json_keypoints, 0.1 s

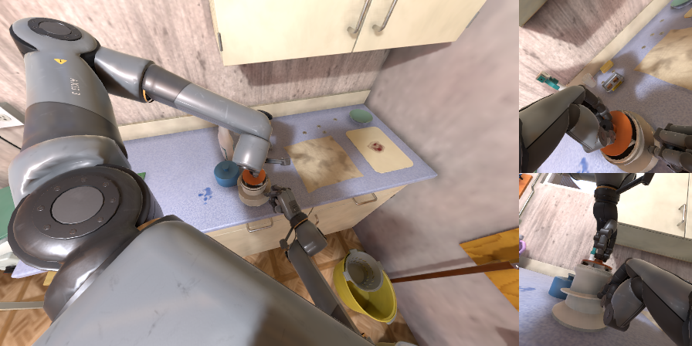R 410 169 61, 21 81 -55, 52 38 76, 0, tips 24 44 81, 24 50 125, 6 44 75, -13 40 67. L 428 236 156, -1 0 -100, -81 -58 1, 19, tips 17 -27 123, 25 -60 124, 6 -64 124, -14 -43 57. Base. Head 30 54. Camera 112 36 646, 51 29 -81, 50 -87 0
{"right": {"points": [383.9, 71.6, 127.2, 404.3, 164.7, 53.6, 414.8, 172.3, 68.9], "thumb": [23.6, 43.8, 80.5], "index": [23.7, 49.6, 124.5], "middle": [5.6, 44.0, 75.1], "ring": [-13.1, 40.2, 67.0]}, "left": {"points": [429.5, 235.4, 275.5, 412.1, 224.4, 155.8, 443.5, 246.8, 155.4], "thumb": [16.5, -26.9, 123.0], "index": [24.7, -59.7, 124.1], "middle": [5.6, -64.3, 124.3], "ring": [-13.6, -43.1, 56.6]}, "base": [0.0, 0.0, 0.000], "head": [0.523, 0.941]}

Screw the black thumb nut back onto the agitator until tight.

{"right": {"points": [384.7, 72.4, 122.8, 405.1, 164.7, 48.2, 415.6, 172.4, 63.3], "thumb": [23.7, 44.1, 80.1], "index": [23.7, 47.2, 122.7], "middle": [5.6, 43.3, 75.0], "ring": [-12.6, 39.7, 67.2]}, "left": {"points": [427.1, 235.3, 274.4, 413.6, 232.4, 154.6, 436.9, 235.7, 154.2], "thumb": [17.1, -43.0, 118.2], "index": [23.7, -51.2, 121.2], "middle": [5.6, -55.5, 121.1], "ring": [-13.5, -43.2, 56.7]}}
